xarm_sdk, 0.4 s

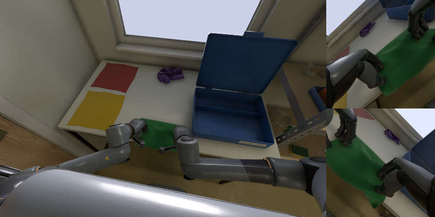R 380 -10 818, -1 2 -100, 99 14 -1, 25, tips 17 26 124, 25 67 124, 6 67 125, -14 67 121. L 384 167 819, -3 -5 -100, -99 14 2, 24, tips 17 -26 124, 25 -67 124, 6 -67 125, -14 -67 121. Base. Head 10 56. Camera 120 12 1477, 55 10 -83, 17 -99 0
right.set_servo_cartesian([380.3, -10.0, 818.3, -179.7, -0.9, 98.0])
right.set_gripper_position(219)
right.move_thumb(16.9, 26.0, 123.6)
right.move_index(25.4, 67.2, 124.5)
right.move_middle(5.6, 67.2, 124.5)
right.move_ring(-14.4, 67.4, 121.2)
left.set_servo_cartesian([383.7, 166.6, 819.1, 178.7, -2.9, -97.8])
left.set_gripper_position(216)
left.move_thumb(16.9, -26.1, 123.7)
left.move_index(25.4, -67.1, 124.3)
left.move_middle(5.6, -66.9, 124.5)
left.move_ring(-14.4, -67.2, 121.2)
base.move(0.0, 0.0, 0.0)
head.move(9.9, 56.0)

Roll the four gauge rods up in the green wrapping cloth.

right.set_servo_cartesian([380.6, -10.0, 815.3, -179.7, -0.9, 98.0])
right.set_gripper_position(222)
right.move_thumb(16.7, 26.1, 123.7)
right.move_index(25.2, 66.9, 124.4)
right.move_middle(5.6, 67.0, 124.5)
right.move_ring(-14.2, 67.5, 121.2)
left.set_servo_cartesian([383.9, 166.6, 815.5, 178.6, -2.9, -97.8])
left.set_gripper_position(218)
left.move_thumb(16.9, -26.4, 123.7)
left.move_index(24.8, -66.8, 124.3)
left.move_middle(5.6, -66.8, 124.3)
left.move_ring(-14.5, -66.7, 120.9)
